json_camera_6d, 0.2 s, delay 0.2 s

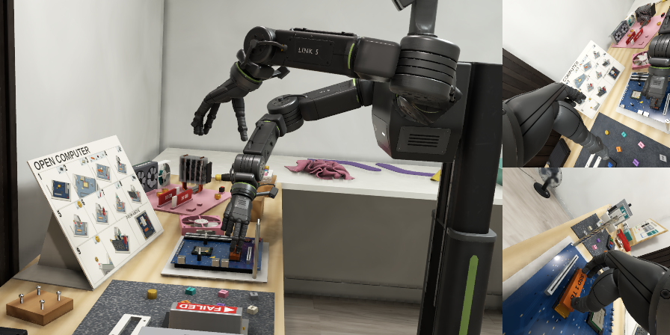R -38 188 1371, -25 95 17, -1 18 -98, 45, tips 13 11 105, 20 69 106, 5 69 105, -8 34 56, -18 33 50. L -56 -69 1133, -7 98 20, 84 16 -52, 81, tips 13 10 103, 18 -89 104, 3 -90 105, -11 -90 102, -24 -88 86. Base. Camera 513, 6 -98 -20
{"right": {"position": [-0.038, 0.188, 1.371], "rotation": [0.967, 0.252, 0.039, -0.007, 0.178, -0.984], "gripper": 0.045, "thumb": [0.013, 0.011, 0.105], "index": [0.020, 0.069, 0.106], "middle": [0.005, 0.069, 0.105], "ring": [-0.008, 0.034, 0.056], "little": [-0.018, 0.033, 0.050]}, "left": {"position": [-0.056, -0.069, 1.133], "rotation": [0.540, -0.137, 0.831, 0.839, 0.165, -0.518], "gripper": 0.081, "thumb": [0.013, 0.010, 0.103], "index": [0.018, -0.089, 0.104], "middle": [0.003, -0.090, 0.105], "ring": [-0.011, -0.090, 0.102], "little": [-0.024, -0.088, 0.086]}, "base": [0.000, 0.000, 0.000]}

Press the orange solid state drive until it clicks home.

{"right": {"position": [-0.037, 0.193, 1.372], "rotation": [0.967, 0.252, 0.039, -0.007, 0.178, -0.984], "gripper": 0.039, "thumb": [0.013, 0.011, 0.105], "index": [0.020, 0.068, 0.105], "middle": [0.005, 0.068, 0.106], "ring": [-0.008, 0.034, 0.056], "little": [-0.018, 0.033, 0.050]}, "left": {"position": [-0.056, -0.070, 1.133], "rotation": [0.540, -0.135, 0.831, 0.839, 0.164, -0.518], "gripper": 0.081, "thumb": [0.013, 0.010, 0.103], "index": [0.018, -0.089, 0.104], "middle": [0.003, -0.090, 0.105], "ring": [-0.011, -0.090, 0.102], "little": [-0.024, -0.088, 0.086]}, "base": [0.000, 0.000, 0.000]}
